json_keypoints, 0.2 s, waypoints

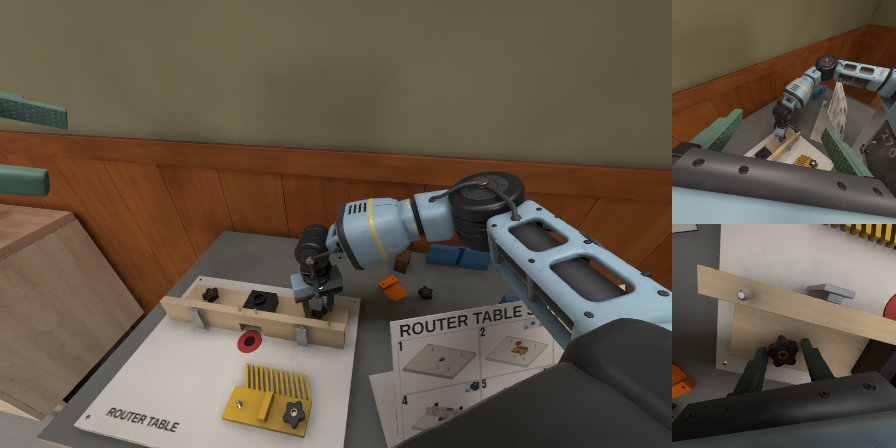R 484 -123 57, 0 0 -100, 4 100 0, 47. L 401 140 526, 25 -88 -40, -96 -17 -21, 110. Base. Camera 103 -30 594, 77 -28 -57, -34 -94 0
{"right": {"points": [483.4, -123.2, 177.2, 482.5, -156.7, 57.2, 485.1, -89.9, 57.2]}, "left": {"points": [371.5, 246.1, 574.4, 338.3, 129.1, 512.5, 463.5, 151.6, 539.4]}, "base": [0.0, 0.0, 0.000]}

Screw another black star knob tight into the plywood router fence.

{"right": {"points": [483.4, -124.1, 176.9, 499.0, -153.5, 57.0, 468.6, -94.6, 56.9]}, "left": {"points": [370.3, 245.8, 575.3, 337.8, 128.5, 513.5, 462.8, 151.6, 540.7]}, "base": [0.0, -0.6, 0.000]}
